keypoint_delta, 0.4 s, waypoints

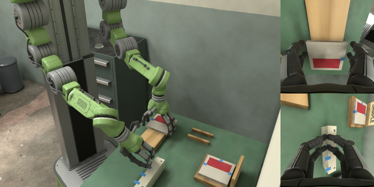R 13 767 739, 57 82 1, 74 -50 -45, 0, tips 19 -6 146, 18 7 146, -18 7 147, -18 -8 147. L 67 794 979, 0 100 0, -85 0 53, 122, tips 18 69 147, 18 -69 147, -18 -69 147, -18 69 147. Base. Camera 1633, -1 53 85, 100 2 0

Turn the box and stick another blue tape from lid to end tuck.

R502499499499500500499500500t500504498i500494498m500491497r500506497 L500500500509500494491500506t500494500i500505500m500505500r500497500 B500500500
